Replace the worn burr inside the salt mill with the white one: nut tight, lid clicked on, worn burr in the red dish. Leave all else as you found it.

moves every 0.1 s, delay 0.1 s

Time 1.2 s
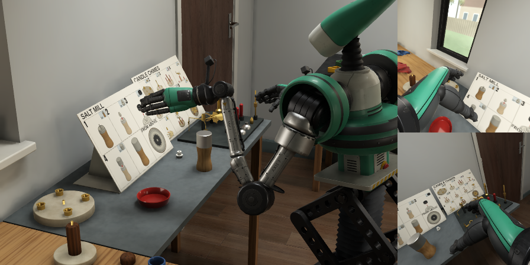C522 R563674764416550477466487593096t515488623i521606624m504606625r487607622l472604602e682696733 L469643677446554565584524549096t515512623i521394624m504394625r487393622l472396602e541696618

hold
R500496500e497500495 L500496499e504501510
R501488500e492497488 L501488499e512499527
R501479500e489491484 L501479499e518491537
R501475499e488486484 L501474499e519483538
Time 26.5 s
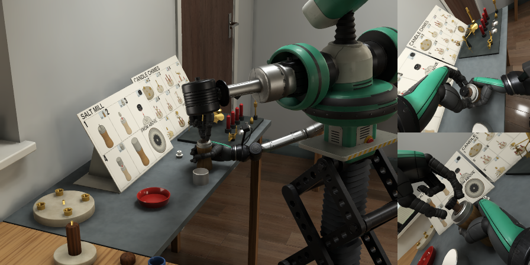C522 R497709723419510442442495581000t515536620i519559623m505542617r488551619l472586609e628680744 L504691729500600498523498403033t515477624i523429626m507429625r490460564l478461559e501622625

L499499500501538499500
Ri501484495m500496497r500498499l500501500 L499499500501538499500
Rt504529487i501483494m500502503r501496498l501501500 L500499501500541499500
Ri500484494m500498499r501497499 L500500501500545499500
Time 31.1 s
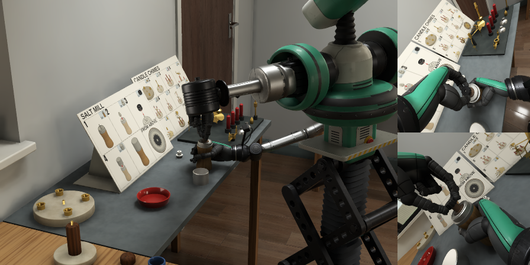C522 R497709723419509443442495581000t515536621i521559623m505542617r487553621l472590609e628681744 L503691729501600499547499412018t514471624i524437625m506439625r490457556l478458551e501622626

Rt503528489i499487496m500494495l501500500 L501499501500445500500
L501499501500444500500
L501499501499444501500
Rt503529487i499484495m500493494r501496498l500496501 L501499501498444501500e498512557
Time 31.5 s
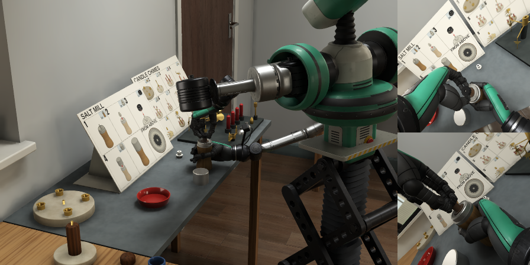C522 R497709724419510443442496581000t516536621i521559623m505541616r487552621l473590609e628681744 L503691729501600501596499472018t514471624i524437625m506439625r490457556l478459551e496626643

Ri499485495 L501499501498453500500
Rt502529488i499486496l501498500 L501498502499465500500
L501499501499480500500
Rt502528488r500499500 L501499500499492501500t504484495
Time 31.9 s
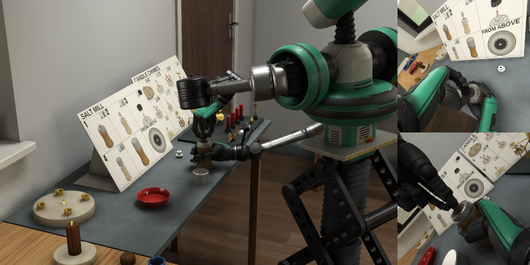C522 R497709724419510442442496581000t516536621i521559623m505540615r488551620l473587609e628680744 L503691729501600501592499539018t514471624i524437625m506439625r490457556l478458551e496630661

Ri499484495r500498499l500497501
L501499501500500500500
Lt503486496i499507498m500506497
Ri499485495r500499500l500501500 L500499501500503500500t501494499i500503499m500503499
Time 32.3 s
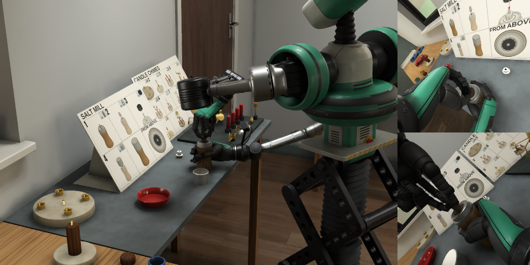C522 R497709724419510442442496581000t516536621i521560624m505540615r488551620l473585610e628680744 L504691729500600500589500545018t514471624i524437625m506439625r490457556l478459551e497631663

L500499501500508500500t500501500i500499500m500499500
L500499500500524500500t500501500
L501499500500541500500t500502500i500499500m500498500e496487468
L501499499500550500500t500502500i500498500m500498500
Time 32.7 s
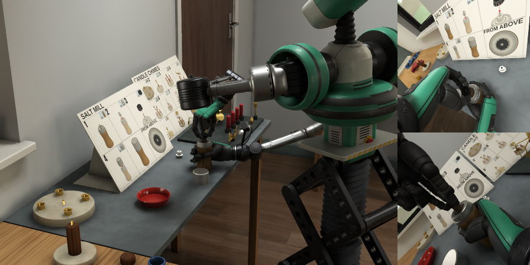C522 R497710724419510442442496581000t516536621i520559623m505540615r488551620l472587610e628680744 L503691729500600500595500530021t514472624i524435625m506437625r490457556l478459551e496630660

Rt501528488r501498499l501501500 L502499499500552500500t500504500i500496500m500495500
L502499499501552500500i500495500m500493499r500500503l500501504
Ri500484495 L501499500501552500500r500501504l500501503
Rr500499500l501500500 L500499499500552500500m500498500r500502507l501503504
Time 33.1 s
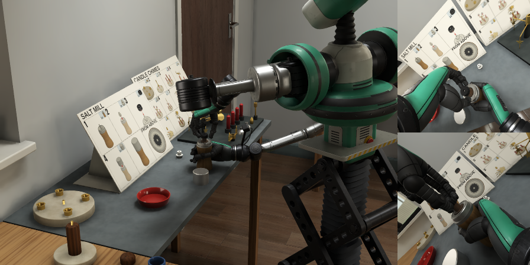C522 R497709723419510442442496581000t516536621i520559623m505540615r488551620l472589609e628681744 L504691729500600499590500456030t514476624i524431625m506431625r490457557l478459552e497625640

L500500499500552499500r500501504l501502503
L500500499501547499500r500500503l501501503
L499499500501542499500r500500502
Ri500485495m500495496l501500500 L499499500501539499500r500500502l500500502
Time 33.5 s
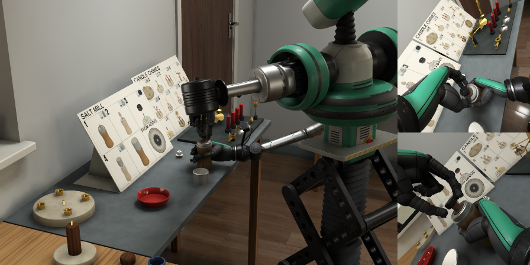C522 R497710723419510442442496581000t516536621i520559623m505540615r488551620l473590609e628681744 L504691729500600498536499407032t514477624i524430625m506429625r490459563l479461557e501622625

L499499500501538499500
L499500500500538499500r500501501
L500500500500540499500r500501501e493499516
L500499500500544499500
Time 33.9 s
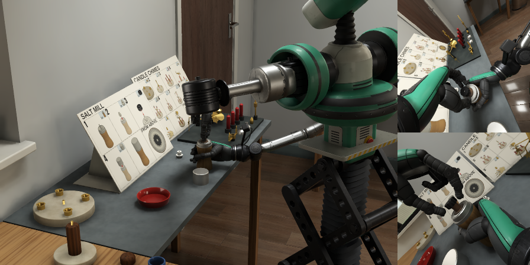C522 R497710723419510442442496581000t516536621i520558623m505540615r488551620l473591609e628681744 L503691729499600499480499402032t514477624i524430625m506429625r490459565l479462559e501622625

L500499501501548499500
L501500500500550499500
L500500500500552499500e490504545
L500500500499553499500
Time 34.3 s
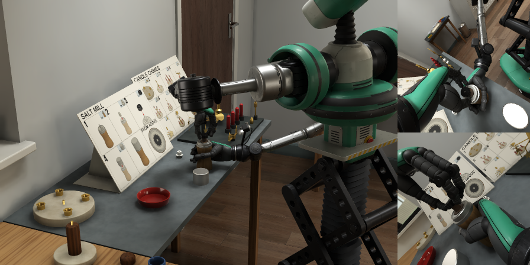C522 R497710723419510442442495581000t516536621i520558623m505540615r488551620l473591609e628680744 L503691729499600500423499437032t514477624i524430625m506429625r490460566l479461559e497623637

L500499501499553500500
L500499501499552500500
L500500500499552500500e502501545
Rm500496497l501500500 L500500500499552501500
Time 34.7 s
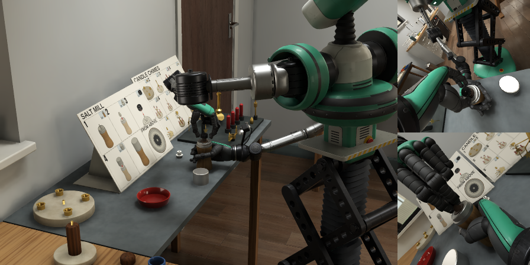C522 R497710723419510442442496581000t516536621i520558623m505540615r488551620l473591609e628681744 L503691729500600501400500509032t514477624i524430625m506429625r490460566l479461559e495625657

L500499500499550501500
L500499500499541501500
L500499500499529501500e503495517
L500499500499515501500
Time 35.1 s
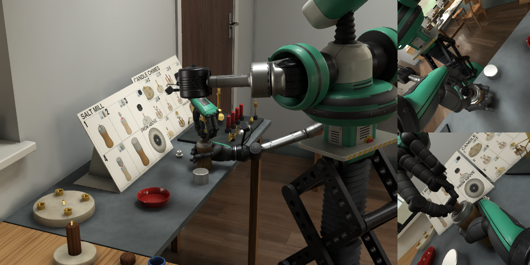C522 R497710723419510442442496581000t516536621i520558623m505540615r488551620l473591608e628680744 L503691729501600501426500567032t514477624i524430625m506429625r490460566l479461559e497625670

hold
hold
hold
hold
L501500499500499500500t501497501i500504500m500504500
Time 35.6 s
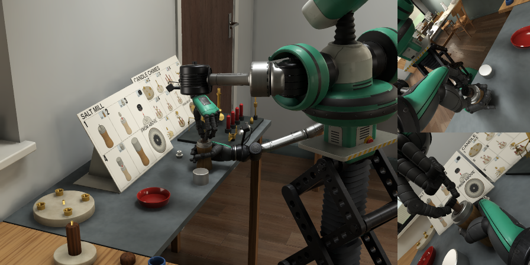C522 R497710723419510442442496581000t516536621i520558623m505540615r488551620l473591608e628681744 L503691729500600500440500580032t514477624i524430625m506429625r490460566l479461559e497623673

L501500499500498500500i500505500m500505500
L500500500500497500500t501496500i500505500m500505500
L500500500500497500500t500494500i500505500m500505500
L500499500500496500500i500505500m500505500
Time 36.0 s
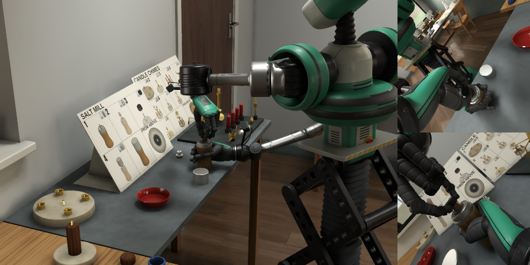C522 R497710723419510442442496581000t516536621i520558623m505540615r488551620l473591608e628681744 L503691729500600500438500578025t515474625i524434625m506434625r490460566l479461559e497624672

L501499500500494500500t500501500i500506500m500501500
Ri500487496l500501500 L501500500500491500500t501495498i499502499m500502499
L500500500500485500500t501488496i499504498m500505497r500500498l500499498
L500499499500469500500t502483495i499505498m500507497r500500497l501500497
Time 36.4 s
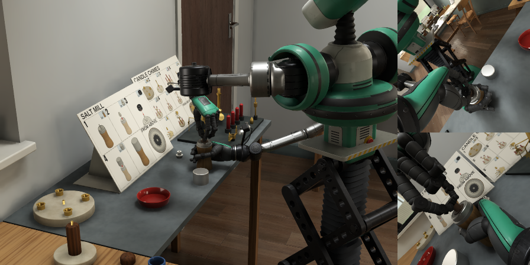C522 R497710724419510442442496581000t516536621i520558623m505540615r488551620l473591608e628681744 L503691729500600500431500572021t515473625i524438626m506436626r490460566l479461559e497624671

L501499499500453500500t501488497m499506498r500500497l501499497
Rt501527489i499485496 L501499499500446500500t502488497m499507498r500500497l501499497e496500459
L501499499500444500500t502486496i498506498m499507497r500500497
L501499499501444500500t502484495i498507498m500508497r500500497l500500498e500494451
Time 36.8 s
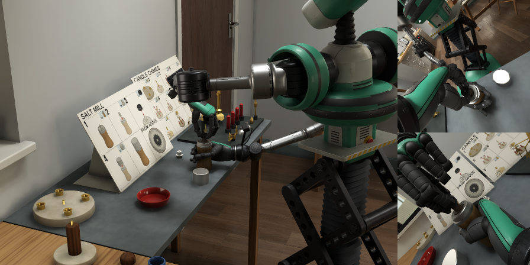C522 R497710723419510442442496581000t516536621i520559623m505540615r488551620l473592608e628681744 L503691729499600499402500520019t515471624i524438625m506436625r490460562l479460555e495625660

L501499499501444500500t502483495r500500497l500500498
L502499500501444500500l500499498
L502499500501445500500r500499498l500499498
L501499499501449500500
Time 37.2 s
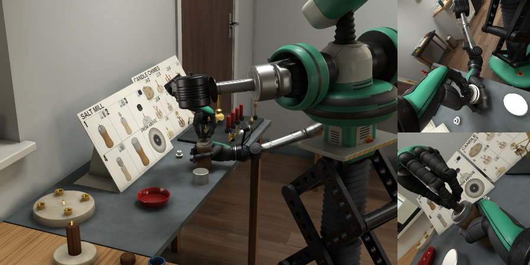C522 R497709723419510442442495581000t516536621i520560624m505540615r488551620l473592608e628680744 L503691729500600499419499441019t515471624i523438625m506437625r490460558l479460553e497623639

L501499499500454500500
L502499500500457501500r499499499l500499499
L502499500500460501500
L502499500501461501500
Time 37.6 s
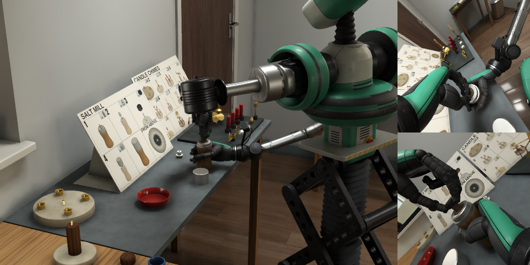C522 R497709723419510442442495581000t516536621i520560624m505540615r488551620l473592608e628681744 L503691729500600499476499403019t515471624i523438625m506437625r490459557l478459551e501621626

L502499500500461501500r500499499
L501499500500460500500
L501499500500458500500e494500513
L501499501500453501500
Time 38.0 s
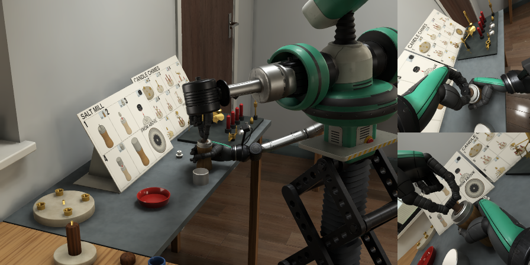C522 R497709723419510443442495581000t515536621i520560624m505540615r488551620l473592608e628681744 L503691729501600499533499406018t514471624i523438625m506436625r490458556l478458551e501622624

L501498501500448501500
L501498501500445501500
L500499501499444501500
L500499501498444501500
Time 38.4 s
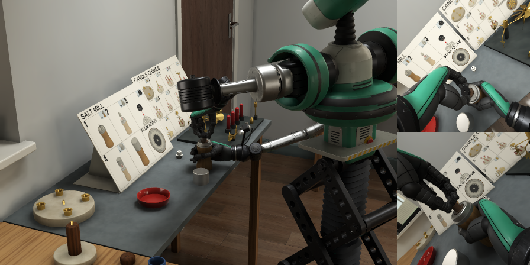C522 R497709723419510443442495581000t516536621i520560624m505540615r488551620l473592608e628681744 L503691729501600501588499453018t514470624i523438625m506436625r490457556l478458551e497624638

L501499501498445501500e498511556
L501498500499453500500
L501498500499465500500
L501499500499480500500
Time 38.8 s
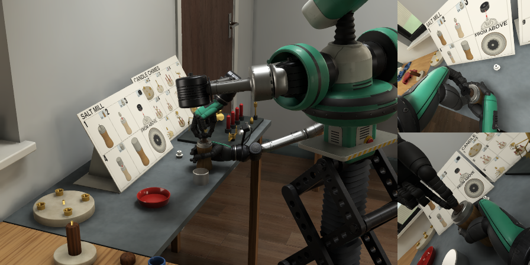C522 R497709724419510443442496581000t516536621i520560624m505540615r488551620l473592608e628681744 L503691729501600501596499528019t514470624i523438625m506436625r490457556l478458551e496629659

L501499500499492501500
Ri500485495m500496498r500498499l501501499
hold
Ri500484495l500501500
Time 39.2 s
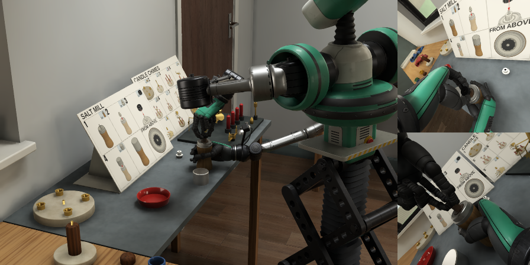C522 R497710723419510442442496581000t516536621i520560624m505540615r488551620l473592608e628681744 L503691729500600500589500546018t515470624i523438625m506436625r490457556l478458551e496630663

hold
L501498500
Ri500486496m500496497l500502499
Rt500528488i500485495m500495496r500497498l500495502
hold
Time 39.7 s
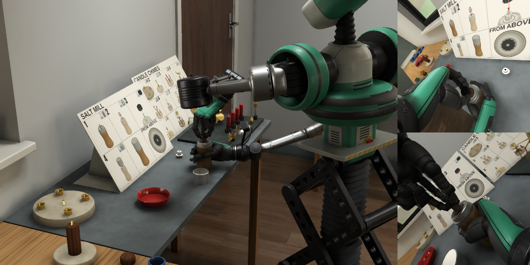C522 R497709723419510442442495581000t516536621i520559624m505540615r488551620l473593608e628681744 L504691729500600500589500545018t515470624i523437625m506436625r490457556l478458551e496630663

hold
Ri499484495m500495496r500499500l500499500 L501498500500504499500t502491498i499505499m500506498
L501498500500511499500t500498500i500501500m500501500
L501498500500527500500t500501500i500499500m500499500
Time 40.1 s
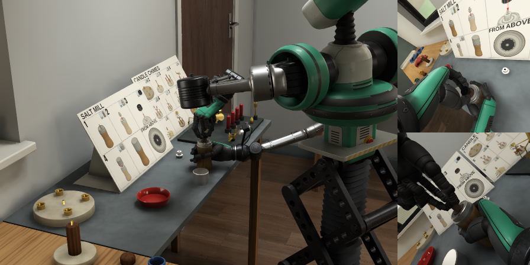C522 R497709724419510442442496581000t516535621i521558623m505540615r488550619l472590609e628681744 L504691729500600500590500543019t515470624i523437626m506436626r490457556l478458551e496630663

Rt500529488l500501500 L501499500500542500500t499501500m500498500e497488467
L501499499500550500500t499502499i500499499m500498499
Ri500485495l501502499 L501499498501552500500t499502500i500498500m500498500
Ri500486496 L501500498501553500500t500505500i500494500m500495500r500501502l500501502
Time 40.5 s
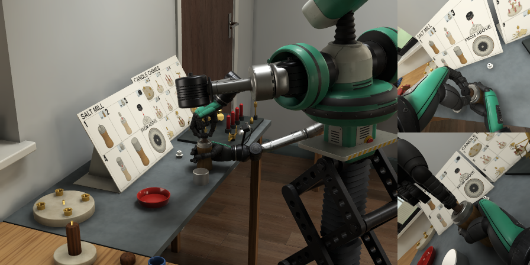C522 R497710723419510442442495581000t515535621i520558623m505539615r488550619l472590609e628680744 L504690729501600499600499491023t515472624i524435626m506433626r490457556l478458551e495626651

L501500499500553500500t500504500m500496500r500501504l500501503
L501500499500553500500m500498500r500503505l501502506
Ri499484495m500496497 L500501499501551500500r500501506l500501504
L500500498501547499500l500500502
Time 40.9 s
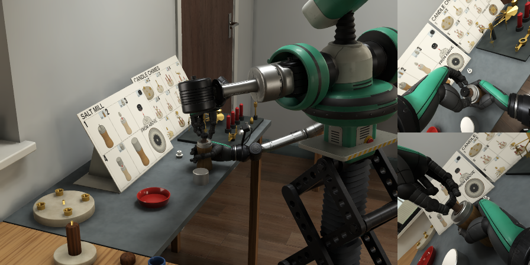C522 R497710723419510442442496581000t515535621i521559624m505539615r488550619l473590609e628680744 L504690729500600498564499423033t515477624i524430626m506429626r490459560l478460554e499623630

L500500499501542499500r500499503l500500502
Rr500500501 L499500500501539499500r500500502
L499500500501538499500r500500502
L499499500501539499500l501500501
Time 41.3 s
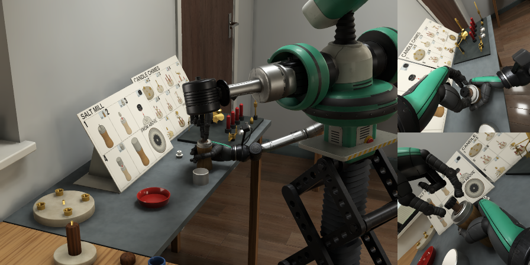C522 R497710723419510442442495581000t515535621i520559624m505539615r488550620l473590609e628680744 L504691729500600499505499400033t515477624i524429626m506429626r490459565l478460558e501621624

L499500500500541499500e492499518
L500500500500544499500l500500501
Rm500497498l501502499 L500499500500548499500l500501501
L500500500500551499500
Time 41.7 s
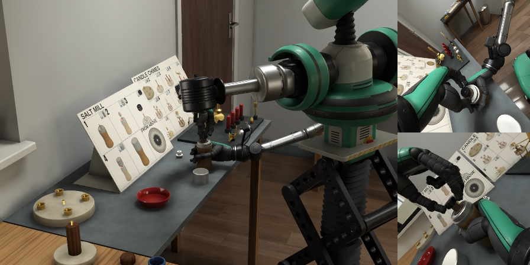C522 R497710723419510442442496581000t515535621i520559624m505539615r488551621l473590609e628681744 L503690729499600500447499415033t515477624i524429626m506429626r490459566l479460559e499621631

L500500500500552499500
L500500500500552500500e494504546
L500500500500552500500
L500499500499552500500e499500549
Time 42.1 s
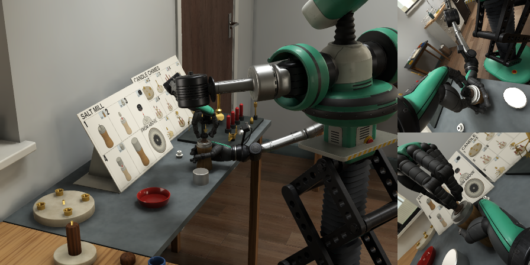C522 R497710723419510442442496581000t515535621i520559624m505539615r488551621l473590609e628681744 L503691729500600501403500475033t515477624i524429626m506429626r490459566l479461559e495624648

L500501500498553500500
Rt501529488i500484494l500503499 L499500500499553501500
L500499500499548501500e505498532
L500499500499538501500
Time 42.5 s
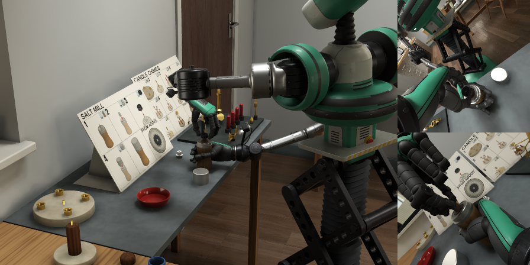C522 R497710723419510442442496581000t515535621i520559624m505540615r488551621l473591608e628681744 L503691729501600501413500550033t515477624i524429626m506429626r490459566l479461559e496624666

Ri500487496m500497498l501502499 L500500499499526501500
L500500499499512501500
hold
hold
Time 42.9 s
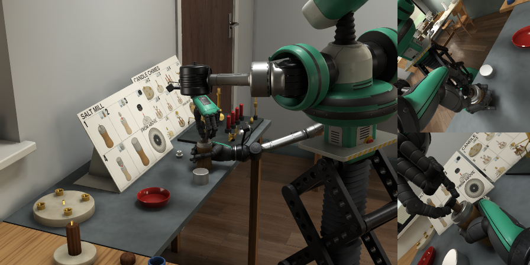C522 R497710723419510442442496581000t515535621i521558623m505540615r488551621l473593608e628681744 L504690729501600501439500579033t515477624i524429626m506429626r490459566l479461559e497624673

hold
L500499500
hold
Rr500498498l500502499
hold
Rr500497498 Lt500496501i500506500m500506500
Rr500499500l500502499 L500500500500499500500
L500500500500498500500t500496500i500506499m500506499
